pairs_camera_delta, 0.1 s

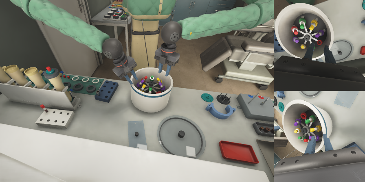R -21 -61 693, 41 59 70, -73 67 -14, 26. L 146 -103 686, 0 69 72, 78 45 -43, 33. Base. Camera 1429, 1 -70 -72

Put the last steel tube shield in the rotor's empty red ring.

R: position x=-49 y=+14 z=-8 rotation rx=-3.6 ry=-7.6 rz=-6.0 | L: position x=-44 y=+2 z=+7 rotation rx=+0.1 ry=-1.0 rz=-1.2 | base forward=+0 left=+0 turn_left=+0.0
